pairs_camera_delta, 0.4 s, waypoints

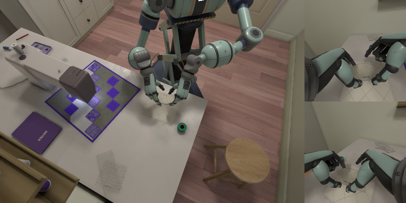R 46 -27 796, 53 48 70, -19 87 -46, 54, tips 16 0 125, 15 95 125, 6 43 74, -10 40 66. L 97 -14 811, -46 44 77, -4 -88 48, 34, tips 14 -12 124, 15 -77 125, 6 -45 63, -10 -43 55. Camera 794, 0 -46 -89

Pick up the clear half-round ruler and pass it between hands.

R: position x=+13 y=+9 z=+19 rotation rx=-0.1 ry=+1.2 rz=-0.1 grip=+1 thumb thumb_x=+0 thumb_y=+0 thumb_z=+0 index index_x=+0 index_y=+0 index_z=+0 middle middle_x=+0 middle_y=+0 middle_z=+0 ring ring_x=+0 ring_y=-1 ring_z=+0 | L: position x=+0 y=+0 z=+0 grip=-15 thumb thumb_x=+2 thumb_y=-14 thumb_z=-1 index index_x=+1 index_y=+13 index_z=-2 middle middle_x=+0 middle_y=+0 middle_z=+0 ring ring_x=+0 ring_y=+0 ring_z=+0
